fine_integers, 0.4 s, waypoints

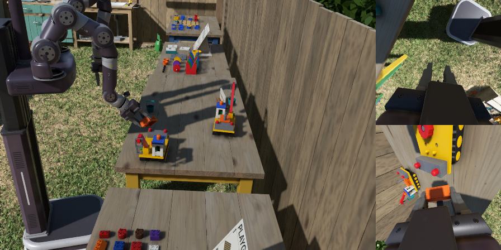R 462 -134 919, 72 6 -69, -69 17 -70, 55. L 270 267 982, 0 0 -100, -98 -22 0, 30. Base. Camera 272 -1629 1677, 24 85 -46, 97 -25 4
46212,-13415,91941,-15818,18367,-6113,5548,26952,26663,98164,24518,-19592,-60,3022,0,0,0

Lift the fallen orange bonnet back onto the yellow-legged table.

48884,-8509,90460,-9673,21416,-4581,4568,26948,26690,98148,24510,-19585,-58,3022,2,8,1
